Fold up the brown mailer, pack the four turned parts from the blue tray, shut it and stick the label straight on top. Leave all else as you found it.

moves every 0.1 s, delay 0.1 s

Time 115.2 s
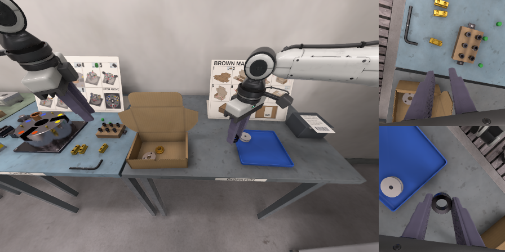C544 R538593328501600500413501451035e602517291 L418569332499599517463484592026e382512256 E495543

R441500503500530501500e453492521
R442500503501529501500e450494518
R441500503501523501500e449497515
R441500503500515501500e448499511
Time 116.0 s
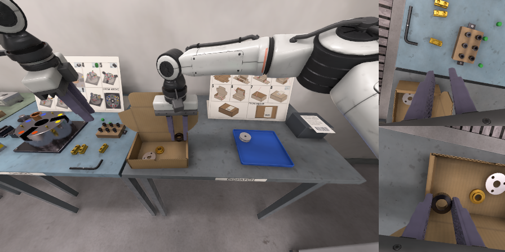C544 R490596330501600499400501497035e561516302 L418569332499599517463484592026e382512256 E495543

R493543502e491520504
R499533501
R501520500
R501511500501500500510
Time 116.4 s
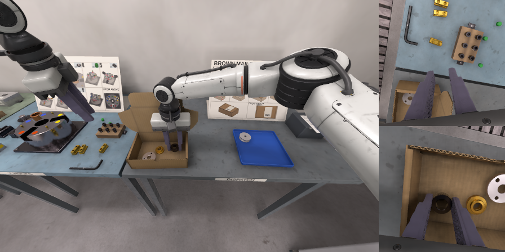C544 R487613330500600500400500497035e554525304 L418569332499599517463484592026e381512256 E495543

R501504500500500500509
hold
R500500500500500500500
hold
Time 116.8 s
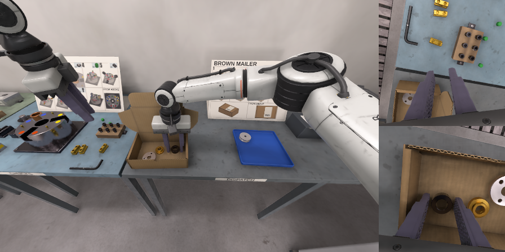C544 R487615330500600500400500497043e554527305 L418569332499599517463484592026e381512256 E495543

R500500500
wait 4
R500473500
R503448500e507472495
R518448500e519470494
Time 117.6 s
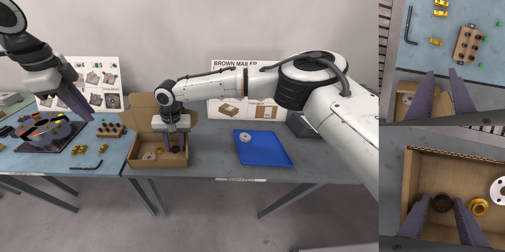C544 R487607330500600500400500497044e556521303 L418569332499599517463484592026e381512256 E495543

R534462500e534477494
R549480502500496500500e548487494
R559494502501491500523e557494492
R562500503503488501500e560500488
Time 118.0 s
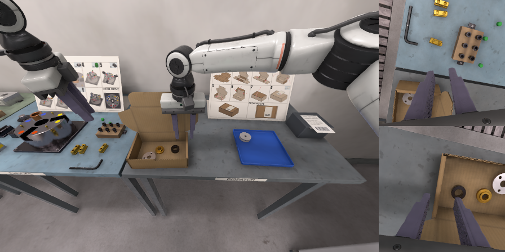C544 R504592331499600501400500492044e576514300 L418569332499599517463484592026e381512256 E495543

R561500506503485501500e558503484
R560502513503484501500e552507482
R558502521503484501500e545510481
R557503524504484501500e539512481
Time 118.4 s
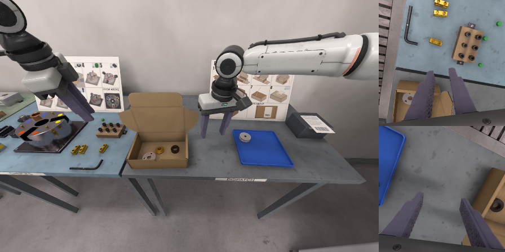C544 R528593334496600506404498472067e596516295 L418569332499599517463484592026e381512256 E495543

R557503525504484500500e534512481
R557507522504484500500e531513480
R554511518504485501500e528515480
R543514511504484501500e523514482
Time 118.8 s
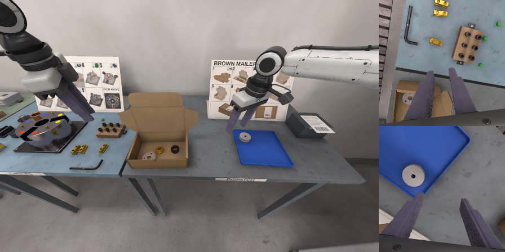C544 R553595345492599510414499450067e612521286 L418569332499599517463484592026e381512256 E495543

R530515505504485501500
R515509502502491500500
hold
hold
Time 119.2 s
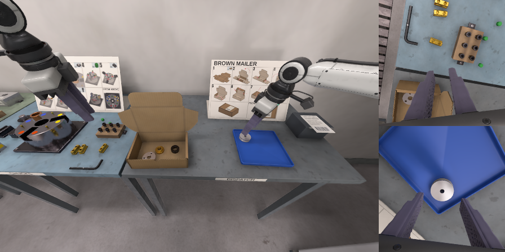C544 R568600348488598513426500433067e620526279 L418569332499599517463484592026e381512256 E495543

hold
R499512500501500500495
R499524500
R500528500
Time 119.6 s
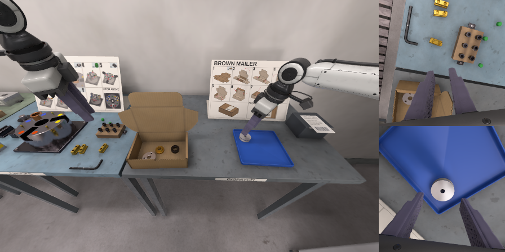C544 R567604348489598513426500433067e620528280 L418569332499599517463484592026e381512256 E495543

R500526500
R500518500
R500509500500500500500
R500504500
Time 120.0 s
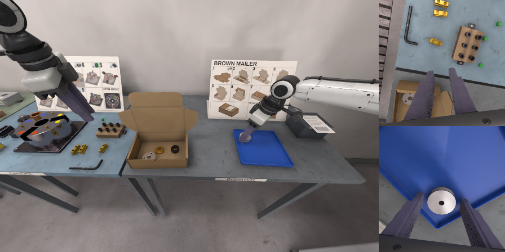C544 R567613348488598513426500433062e620531281 L418569332499599517463484592026e381512256 E495543

hold
hold
R500499500500500500474
hold
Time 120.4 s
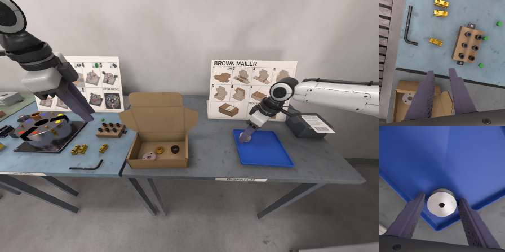C544 R567614348489598513426500433051e620532281 L418569332499599517463484592026e381512256 E495543

hold
hold
R500500500
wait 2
R500474500e500488498
R497449499500501500500e500479496
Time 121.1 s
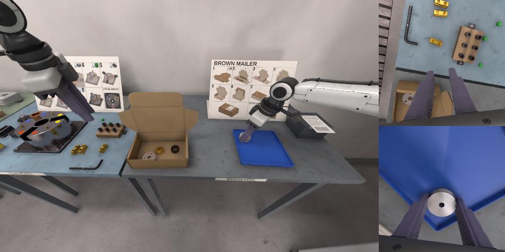C544 R567610348488598513426500433049e620529280 L418569332499599517463484592026e381512256 E495543

R484449494500508500500
R469464488499515500500
R456480484499517500500
R448494481500517500500e477485517
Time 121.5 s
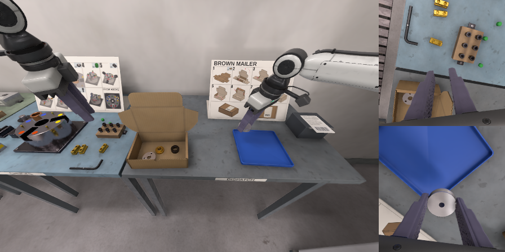C544 R555593343491599515414500448049e616522282 L418569332499599517463484592026e381512256 E495543

R444499479500518500500e471484520
R444500479500518501500e465486522
R445500480500518501500e461488522
R445500481500518501500e456488521
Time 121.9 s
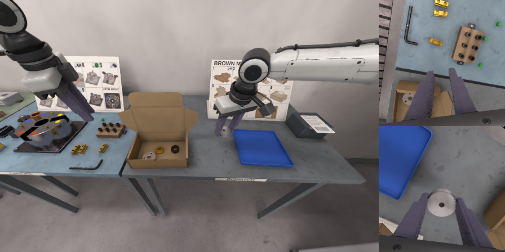C544 R530593334496598517404501473049e600515292 L418569332499599517463484592026e381512256 E495543

R444500482500518501500e450488519
R443499484500517501500
R442499485500511501500
R442500485
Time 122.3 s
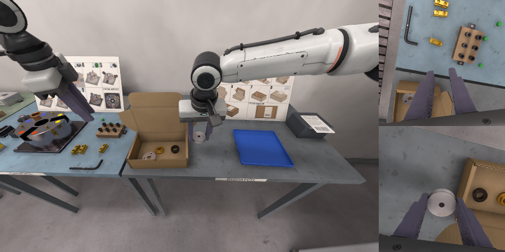C544 R504593327500598518400501497049e576511299 L418569332499599517463484592026e382512256 E495543

R442502486e447499505
R446506487
R461525491
R479544495
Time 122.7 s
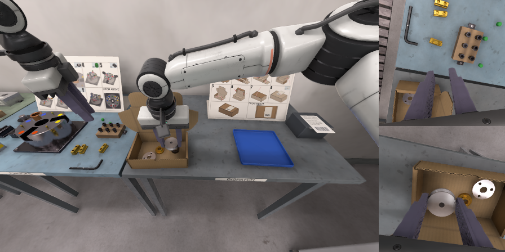C544 R482598321501598518400501497049e555514302 L418569332499599517463484592026e382512256 E495543

R492544498
R498533500e494515503
R500520501e497509502
R501511500500500500510e499505501
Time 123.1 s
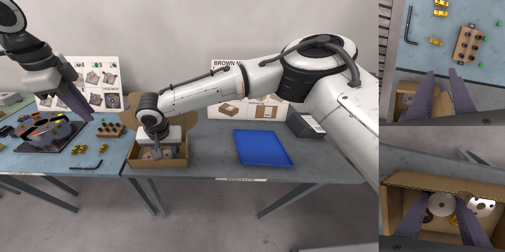C544 R480612320500598518400500497049e551521303 L418569332499599517463484592026e381512256 E495543

R501505500500500500509e500501500
hold
hold
hold
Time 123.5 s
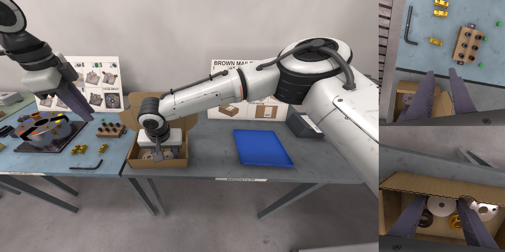C544 R480614320500598518400500497058e550522303 L418568332499599517463484592026e381512256 E495543

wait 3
R500483501 L519494508496507504500e520487520
R500467502 L537489516491514508500e542480540
R502462503 L544490519489515510500e554483546
R503463502499499500468 L542495519490515509500e556491542
